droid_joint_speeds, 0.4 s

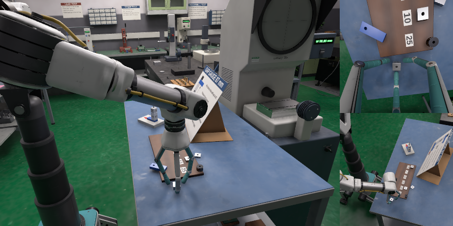R joints 79 55 -107 82 -94 63 -115, 521 -321 12, 0 0 -100, 81 -58 0, 44, tips 0 -28 200, 25 14 200, -24 14 199. Torso joints 486. Base. Camera 422 -883 498, 14 91 -38, 99 -17 -3

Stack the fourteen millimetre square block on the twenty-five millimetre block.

[0.00, 0.00, 0.00, 0.00, 0.00, 0.00, 0.00, 0.84, 0.000, 0.024, 0.000, -0.018, -0.009, 0.000, 0.015, -0.008, 0.000, 0.000, 0.000, 0.000, 0.000]
